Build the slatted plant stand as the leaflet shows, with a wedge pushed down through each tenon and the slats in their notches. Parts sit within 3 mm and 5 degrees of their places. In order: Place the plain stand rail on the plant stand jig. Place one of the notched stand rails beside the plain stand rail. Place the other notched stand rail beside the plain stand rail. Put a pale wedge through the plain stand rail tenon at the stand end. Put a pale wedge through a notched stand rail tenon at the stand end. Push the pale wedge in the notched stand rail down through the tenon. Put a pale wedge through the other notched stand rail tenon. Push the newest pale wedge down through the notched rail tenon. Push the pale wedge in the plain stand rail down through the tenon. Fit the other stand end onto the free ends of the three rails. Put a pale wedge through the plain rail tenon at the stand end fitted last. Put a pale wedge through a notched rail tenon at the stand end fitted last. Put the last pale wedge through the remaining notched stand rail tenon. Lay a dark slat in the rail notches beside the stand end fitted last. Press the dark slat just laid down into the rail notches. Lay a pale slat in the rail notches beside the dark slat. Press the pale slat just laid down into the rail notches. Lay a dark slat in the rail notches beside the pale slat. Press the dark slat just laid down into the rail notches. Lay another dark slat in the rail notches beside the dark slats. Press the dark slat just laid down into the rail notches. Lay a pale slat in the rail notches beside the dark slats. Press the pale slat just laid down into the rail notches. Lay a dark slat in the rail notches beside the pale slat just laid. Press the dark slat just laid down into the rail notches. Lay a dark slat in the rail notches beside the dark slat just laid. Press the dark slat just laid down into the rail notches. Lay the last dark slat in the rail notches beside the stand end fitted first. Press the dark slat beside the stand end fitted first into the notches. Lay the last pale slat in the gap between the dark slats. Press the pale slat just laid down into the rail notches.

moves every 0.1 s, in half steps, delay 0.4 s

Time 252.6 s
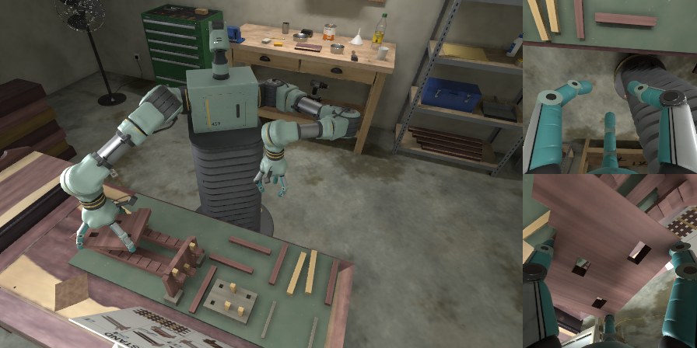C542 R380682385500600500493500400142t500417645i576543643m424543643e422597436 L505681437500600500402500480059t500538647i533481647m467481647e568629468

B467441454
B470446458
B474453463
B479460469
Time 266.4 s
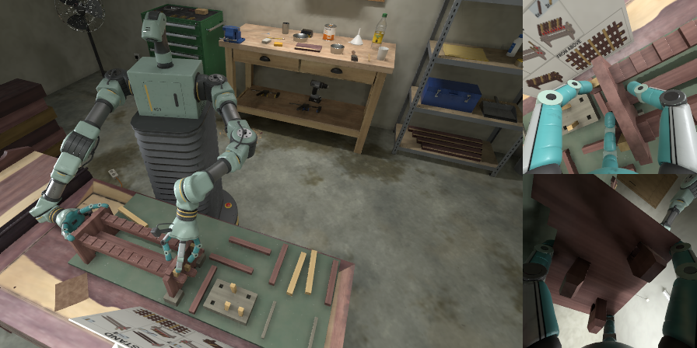C542 R355709407594499465499400501142t500417645i576543643m424543642e334659465 L441699371482587453406500535059t500537646i533481647m467481647e487647460

R475494513t500498500i502501499m499501499 L523396573
R457492521t500498500i502501498m499502498 L528404601504498498500
R439492526t500492496i506503495m495504495 L530422626507496497500
R430488530501502502500t500501500i494497504m506498504 L526444646512494497500
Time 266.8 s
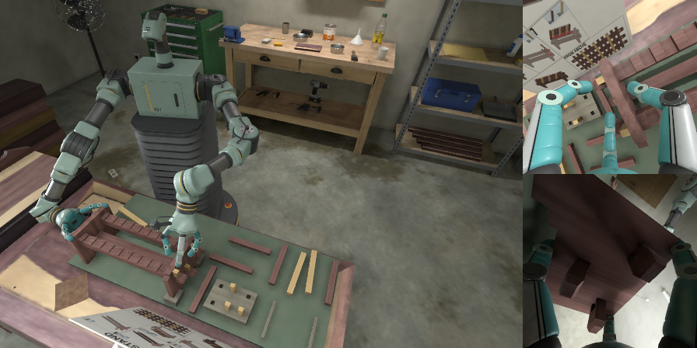C542 R355709408594498465499400501142t500415644i578544642m421544642e334659466 L442688374482586453406500535059t500537646i533481647m467481647e491641461

R420484532504506505500t500501500i491495506m508496506 L522466658514494496500
R412472533512514512500t500502501i491495507 L518480664516492497500
R399456535523526523500t500499500i491495504m509495504 L518488669518492497500e558486549
R392442538533536531500t500498499i490495501m509495502 L516490669520492496500e553490547
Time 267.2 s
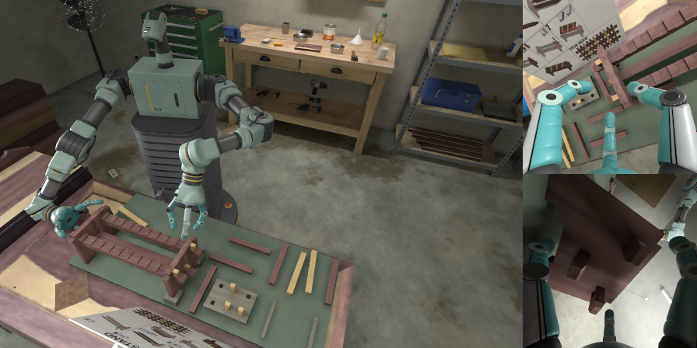C542 R347708411594498465499400501142t500409642i580546640m419546640e327659467 L447675392484588455406500533059t500537646i533481647m467481647e505632469

R386432538538544538500i489494500m510495501 L517490671520492496500
R386430538541546539500i490495499m511494500 L517490667520490496500
R385428536542548541500i490494500m510494500 L515490661518490497500
R385430536542548541500i489494500m510494500e553442492 L514490644518492497500
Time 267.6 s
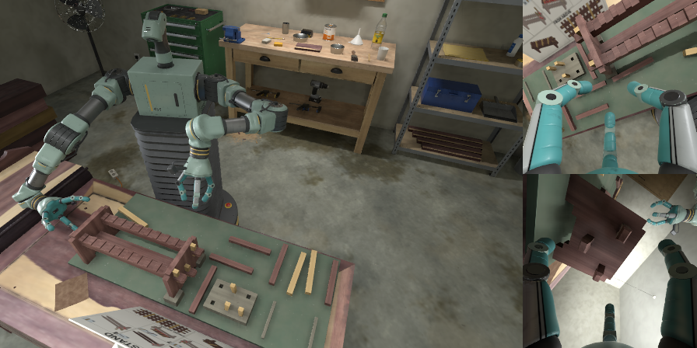C542 R331703416588512454509401490142t500411643i567538647m432539646e324646465 L450672419488591462404499529059t500537646i533481647m467481647e517629478

R386430534540548542500i489494500m510494500 L510492620514494498500
R388432533539546540500i489494500m510494500 L508494590512496497500
R391434530538546538500i489494500m510494500 L505496561508496499500
R401440527535542535500i489494500m510494500 L503496538
